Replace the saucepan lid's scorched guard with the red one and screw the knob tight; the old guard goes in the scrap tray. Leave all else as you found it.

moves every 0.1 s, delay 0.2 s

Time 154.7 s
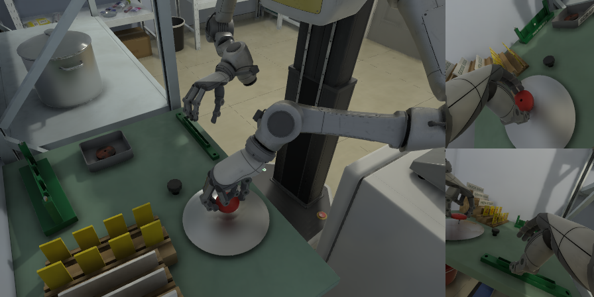C542 R488637439482581444427451452062t512512634i525590636m506589635r489590631e500620565 L503642365500600500594500535050t513484634i526418636m507417635r489454560e615588365

L500500501t500491499
L499500501t500491499
Lt500491499
L499499501t500491499
Lt500491499
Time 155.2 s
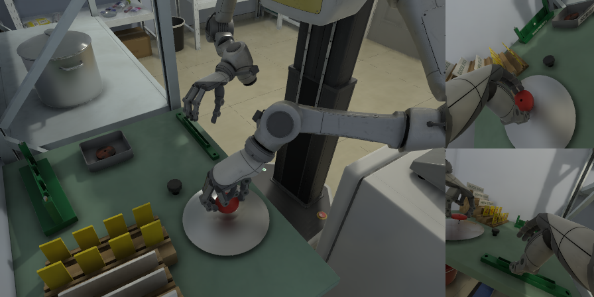C542 R488637439482581444427451452062t512512634i525590636m506589635r489590631e500620565 L503642365500600500594500534050t513484634i526418636m507417635r489454560e615588366

Lt500491499
Lt500491499
L500500501t500491499
L499502501t500491499
L499504501501500500500t500491499
L500505501t500491499
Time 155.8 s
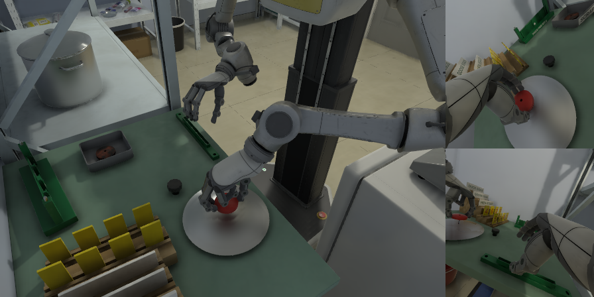C542 R488637439482581444427451452062t512512634i525590636m506589635r489590631e500620565 L502643365500600500594500535050t513484634i526418636m507417635r489454560e614588366

L500506502500500500500t500491499
L500507502t500491499
L500507501t500491499
L500508501t500491499
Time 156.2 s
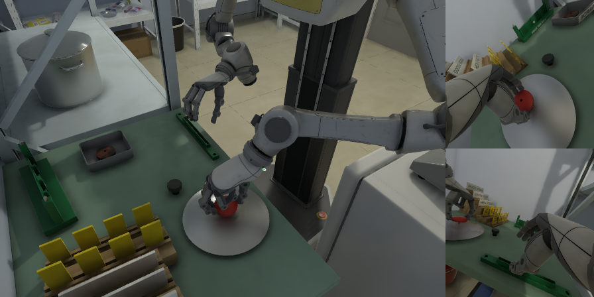C542 R488637439482581444427451452062t512512634i525590636m506589635r489590631e500620565 L502646365500600500594500535050t513484634i526418636m507417635r489454560e614589367

L501508501t500491499
L501507502t500491499
Lt500491499
L500500501t500491499
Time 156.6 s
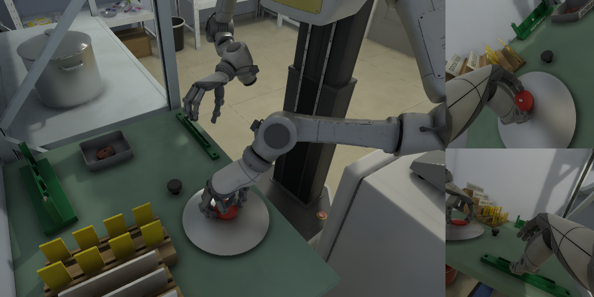C542 R488637439482581444427451452062t512512634i525590636m506589635r489590631e500620565 L502650365500600500594500535050t513484634i526418636m507417635r489454560e614591368

Lt500491499
Lt500491499
Lt500493499i499503499m500503499
Lt500498500i500501500m500501500
L500496501t500501500i500499500m500499500
